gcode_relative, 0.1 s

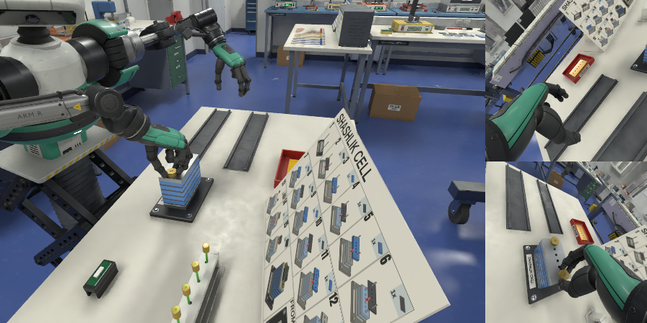R 427 -65 119, 0 0 -100, 55 84 0, 16, tips 13 32 124, 24 62 125, 6 63 125, -10 42 56, -22 42 51. L 414 321 183, 0 0 -100, -98 21 0, 77, tips 15 -1 124, 24 -93 125, 7 -93 126, -10 -40 66, -22 -39 59. Base. Camera 777 -516 496, -30 78 -54, 93 36 0

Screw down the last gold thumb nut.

T1 G91 G1 X0.0 Y0.0 Z0.0 A0.0 B0.0 C0.0 S35.3
T1 M100 (thumb) -3.9 -23.0 0.0
T1 M100 (index) -2.2 16.5 -0.6
T1 M100 (middle) 0.0 -4.7 -18.2
T1 M100 (ring) 0.4 -0.6 3.5
T1 M100 (little) 0.4 -0.2 1.4
T2 G91 G1 X0.0 Y0.0 Z0.0 A0.0 B0.0 C0.0 S77.0
